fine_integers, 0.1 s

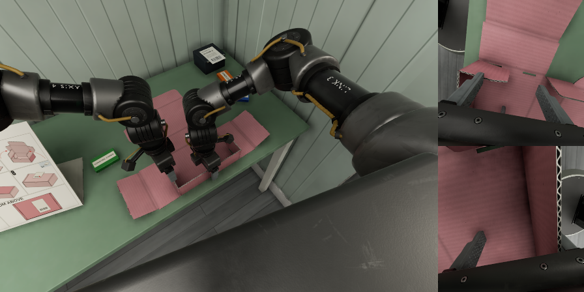R 442 -98 15, 0 0 -100, -96 -28 0, 89. L 451 34 88, -1 0 -100, 96 28 -1, 89. Base. Head -20 58. Camera 111 -24 686, 50 -18 -85, -35 -94 0
44226,-9783,1451,-25071,18906,-66,8940,45118,3381,8805,-18877,-25073,118,8942,0,0,0,-3543,10110

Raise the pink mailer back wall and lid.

44240,-9802,568,-25277,19049,278,9018,45727,3571,9793,-18916,-25084,-25,8962,7,0,3,-3517,10106
